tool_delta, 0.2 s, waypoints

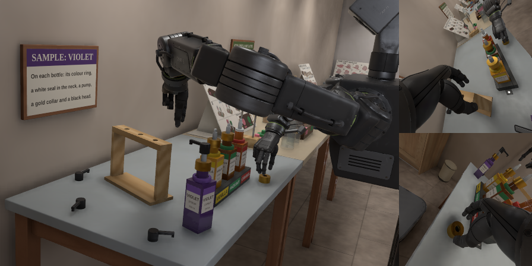R 254 405 1243, 0 100 0, -58 0 -81, 47, tips 13 10 104, 20 69 105, 6 69 105, -9 34 56, -18 33 50. L -32 216 993, 0 100 0, -2 0 -100, 46, tips 13 -10 105, 20 -69 106, 5 -69 106, -8 -34 56, -18 -33 50. Base. Camera 1249, 2 24 97, 100 -9 0

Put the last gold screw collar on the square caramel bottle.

R499499520500500500501t500500500i500500500m500500500r500500500l500500500 L500500500500500500501t500501500m500500500r500500500l500500500 B500500500
